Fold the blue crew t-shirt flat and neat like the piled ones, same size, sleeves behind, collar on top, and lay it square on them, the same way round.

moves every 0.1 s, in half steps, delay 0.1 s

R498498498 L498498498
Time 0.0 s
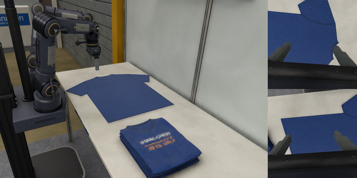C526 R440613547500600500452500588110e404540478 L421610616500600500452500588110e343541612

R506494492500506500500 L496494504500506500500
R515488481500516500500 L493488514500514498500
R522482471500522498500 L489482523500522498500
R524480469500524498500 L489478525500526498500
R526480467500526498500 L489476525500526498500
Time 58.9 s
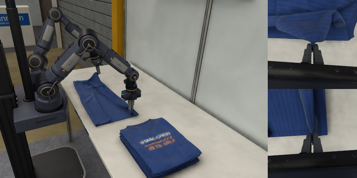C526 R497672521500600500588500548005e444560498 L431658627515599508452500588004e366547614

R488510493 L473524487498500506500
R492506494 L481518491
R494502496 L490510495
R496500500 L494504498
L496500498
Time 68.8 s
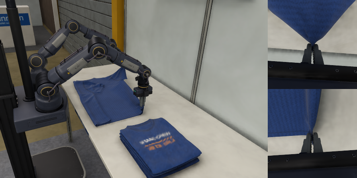C526 R516671531500600500587500548005e453572506 L484652656545586525452499588004e391565619

R488494493 L471508486509500483500
R484494493 L463508478509500481500
R481494491 L455508474511502481500
R479492489 L450510471511500481500
R477492487 L448508469509500483500
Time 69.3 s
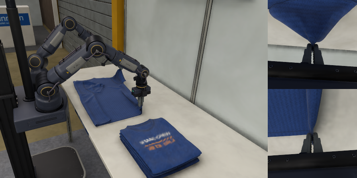C526 R512670529500600500588500548005e451568504 L474655651558575532452500588004e388557607

R475494487 L448508469507500484500
R477494489 L451508475507500488500
R479496491 L455510476506500492500
R479498491 L459510478
R479500491 L463514480
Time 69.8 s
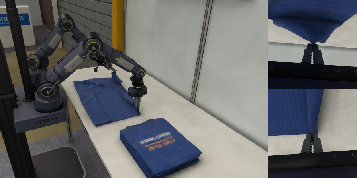C526 R507669526500600500588500548005e448564502 L462658644565567536452500588004e390555591

R481500489 L465514482498500502500e503502476
R479502489 L465514482498500504500e501500480
R479504489 L469514480498500504500e499498488
R481504491 L469516482498500504500
R483506491 L473516485496500506500
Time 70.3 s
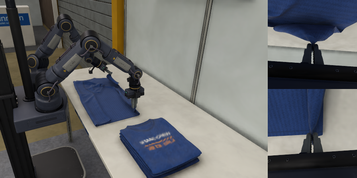C526 R502670523500600500587500548005e446562500 L454662639563569535452500588004e390555586

R486506493 L475516487496500506500
R486506493 L479514489494500508500
R486506495e500500492 L481514491495500510500
R488506495 L484514493493500512500
R490506497 L485516491491500515500
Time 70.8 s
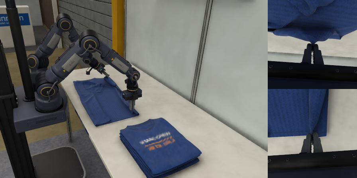C526 R499672522500600500588500548005e445561498 L449666636557576532452500588004e388554589

R490506497 L486514493489500519500
R490506495 L486514495487500523500
R492506494 L488514495487500525500
R492508496 L490512495485500525500
R492510498 L492512496485500525500
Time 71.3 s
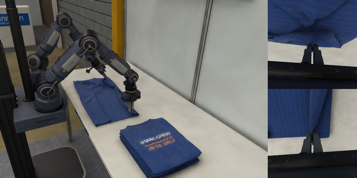C526 R497674521500600500588500548005e445561498 L447670634540589523452500588004e383552604

R492508498 L494510498485500525500
hold
R498500498 L498502498496500506500
hold
hold
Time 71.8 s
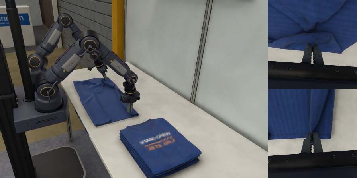C526 R497676520500600500588500548005e445562498 L446672634530594517452500587004e382555613

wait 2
R496498498 L494498496
R494500498 L490500495
R492502496 L483500491498502502500
R492502494 L479500489496500504500
R490502493 L477500487496500506500
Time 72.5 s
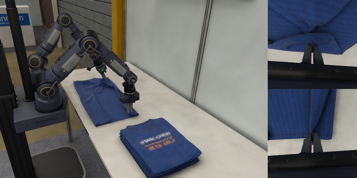C526 R496676520500600500588500548005e445561498 L443672632528595515452500588004e381554613

R488504493 L475502485496500506500
R488504493 L473504483496500506500
R488504495 L473502485498500506500
R488504495 L475502485498500506500
R490502495 L477502487496500504500
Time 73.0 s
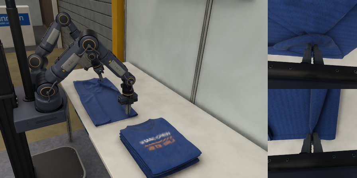C526 R493678518500600500588500548005e444561497 L437673628523596513452500588004e379552612

R492500494 L481500491496500504500
R492500496 L486500495
hold
hold
hold
